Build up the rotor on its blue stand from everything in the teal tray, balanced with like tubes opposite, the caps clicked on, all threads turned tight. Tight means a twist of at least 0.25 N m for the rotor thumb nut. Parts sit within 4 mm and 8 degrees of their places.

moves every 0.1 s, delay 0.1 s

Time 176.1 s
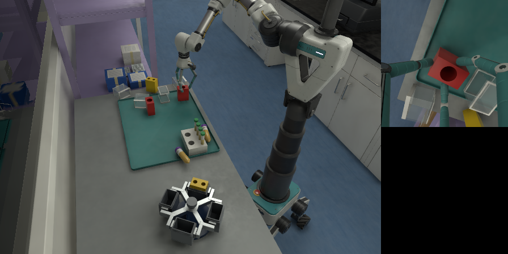C542 R489741607500600500402500479047t500471700i526515699m474515699e552606636

Rt500499500i496498500m504498500
Rt500503499i495498499m504497499
Rt500511497i486492496m513492496
Rt500519494i478487492m522487492
Rt500520494i475486491m525486491
R501496499t500517495i475487491
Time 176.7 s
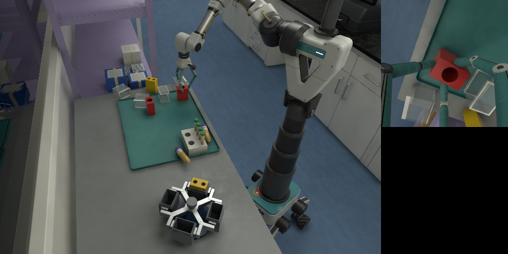C542 R489741607500600500402500479039t500476698i524513699m476513699e552606636

R501483496e508498503
R501469490t500515496m525488492e513495504
R502460474499497500500
R503460457499493500500
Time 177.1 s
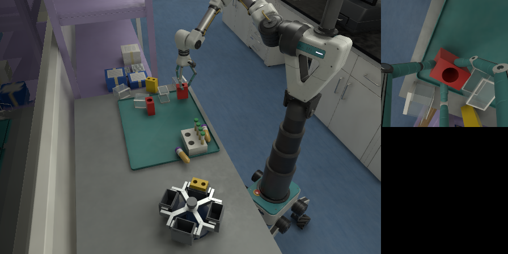C542 R489735605500600500402500479039t500476698i523513699m476513699e555605637

R503465442499490500500
R503471436500490500500
R504474434500490500500i474488491m525488492
R504476433499490500500e475517494
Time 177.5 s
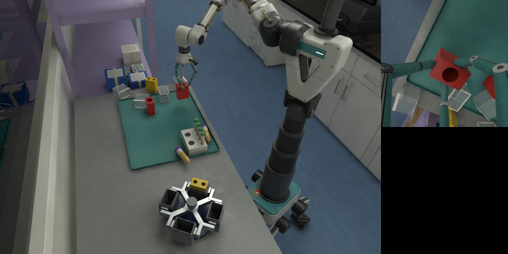C542 R490723586500600500405499469039t500476698i524513699m476513699e554604637

R505476433499490500500
R506476433499490500500i474488491m526489492
R506476434499490500500
R507476434499490500500
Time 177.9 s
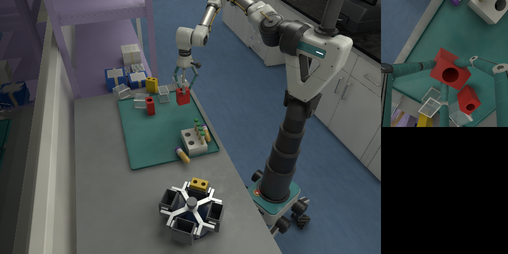C542 R491715563500600499410499457039t500477698i523513699m476514699e545610634

R507477433499490500500
R508479433500491501500
R509483432500491500500i473489491m526489491
R510487431500490500500
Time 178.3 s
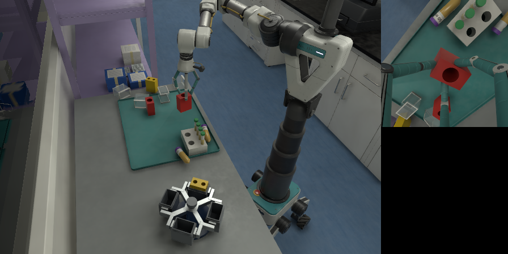C542 R494708540499600499415499447039t500477698i524513699m476514699e530619626

R510492430499490500500
R511495430499490501500
R512498431499490501500
R513498431499490501500i473489491m527490491e464532442
